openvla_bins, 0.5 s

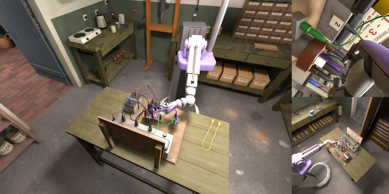R 90 75 991, -90 -20 38, -41 68 -61, 20, tips 17 21 105, 17 75 105, 7 37 87, -8 31 78, -18 33 70. Base. Camera 1762, -2 -69 -72

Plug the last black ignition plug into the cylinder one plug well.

143 126 140 108 184 91 55 128 128 128 128 128 128 128 128 128 128 128 128 128 128 128 128 128 128
